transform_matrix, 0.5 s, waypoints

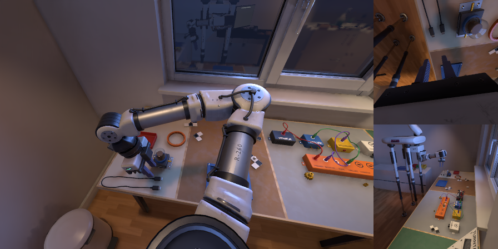R 491 189 924, 3 -31 -95, 100 10 0, 30. Base. Head 10 44. Camera 251 15 1410, 71 12 -69, 17 -98 0
matrix: -0.093 0.995 0.034 0.491 0.947 0.099 -0.306 0.189 -0.307 0.004 -0.952 0.924; gripper: 0.030
base: 0.000 0.000 0.000
head: 0.174 0.768

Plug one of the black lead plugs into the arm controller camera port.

matrix: -0.093 0.995 0.034 0.491 0.947 0.099 -0.304 0.189 -0.306 0.004 -0.952 0.924
base: 0.000 0.013 0.012
head: 0.176 0.769
